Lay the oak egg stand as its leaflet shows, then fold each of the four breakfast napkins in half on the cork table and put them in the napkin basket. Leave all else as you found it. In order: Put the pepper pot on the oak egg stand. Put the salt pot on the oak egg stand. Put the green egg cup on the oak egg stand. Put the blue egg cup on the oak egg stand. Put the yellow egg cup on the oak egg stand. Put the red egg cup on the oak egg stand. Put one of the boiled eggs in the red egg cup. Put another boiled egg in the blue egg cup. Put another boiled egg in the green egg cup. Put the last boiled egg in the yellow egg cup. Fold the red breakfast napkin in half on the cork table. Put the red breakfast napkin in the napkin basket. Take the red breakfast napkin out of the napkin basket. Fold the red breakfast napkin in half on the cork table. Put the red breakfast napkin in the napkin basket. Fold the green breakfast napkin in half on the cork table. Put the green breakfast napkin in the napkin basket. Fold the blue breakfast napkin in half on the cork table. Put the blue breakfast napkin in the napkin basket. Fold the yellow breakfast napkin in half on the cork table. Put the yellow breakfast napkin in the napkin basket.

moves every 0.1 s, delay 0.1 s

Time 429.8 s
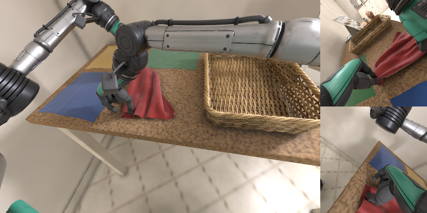C547 R458570316500600500403500523023t515520624i515573626m507543574r490541566l478539560e554521270 L468561366499600500403499523000t515460626i518446626m507455563r490457556l478458551e409532304 E522528

hold
R501502500
Rt500502500
Ri499499500
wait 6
Rt500502500i500499499
hold
hold
Ri500501500
Ri500501501
hold
Rt499502500
hold
hold
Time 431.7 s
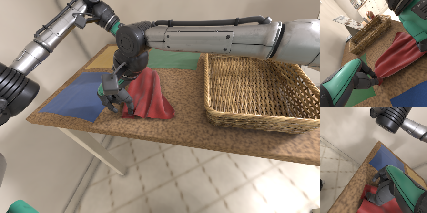C547 R458570316500600500403500523022t515521624i515573626m507543574r490541566l478539560e554521270 L468561366499600500403499523000t515460626i518446626m507455563r490457556l478458551e409532304 E522528

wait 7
Ri500500499
hold
hold
hold
Rt499502500i500500501
hold
hold
Rt499506500i500496500
Rt500506500i500494500
R501502500
Rt500502500i500494500
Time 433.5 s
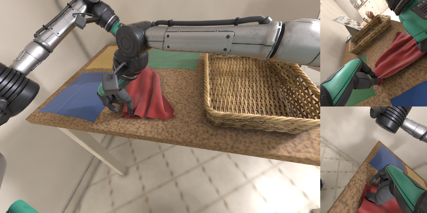C547 R458570316500600500403500523019t515522625i515570626m507543574r490541566l478539560e554521270 L468561366499600500403499523000t515460626i518446626m507455563r490457556l478458551e409532304 E522528

Ri500494500
Ri501494500
Ri501494500
Ri501494500
